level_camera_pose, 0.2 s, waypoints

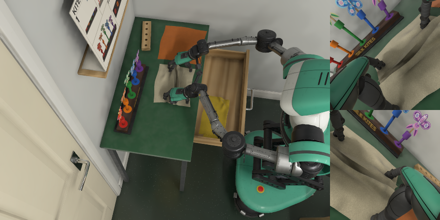R 53 1520 1006, -2 100 0, -100 -2 8, 96, tips 15 -9 123, 24 106 124, 6 106 125, -9 40 66, -22 40 59. L 29 1519 818, -3 100 0, 96 3 -28, 96, tips 16 9 122, 23 -106 124, 6 -106 126, -10 -40 66, -21 -39 60. Base. Camera 2293, -2 89 45, 100 2 0
R513880502498600500400498508096t500500500i500500500m500500500r500500500l500500500 L507880454497600500596503472096t500500500i500500500m500500500r500500500l500500500 B500500500

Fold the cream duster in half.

R513877502499600500400499508096m501497501l500500499 L507876455498600500596502472096t500499501m500500499r500500499l501500498 B499500500
